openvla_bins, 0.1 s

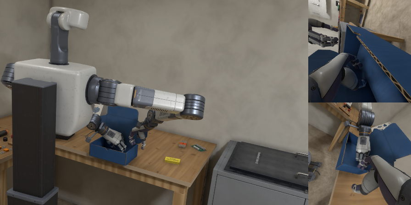R -88 228 1712, -5 94 33, -73 -26 63, 56, tips 15 11 124, 24 82 125, 6 82 125, -10 40 67, -21 39 60. L -209 268 1850, 20 66 73, -88 -21 43, 40, tips 15 -19 125, 24 -75 125, 6 -74 125, -10 -40 66, -21 -39 60. Base. Camera 1630, 10 -96 -26

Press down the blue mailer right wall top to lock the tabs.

138 128 128 127 146 134 149 128 128 128 128 128 128 128 128 128 128 128 128 128 128 128 131 127 134 128 128 128 106 128 128 128 128 128 128 128 128 128 128 128 128 128 128 128 128 128 128
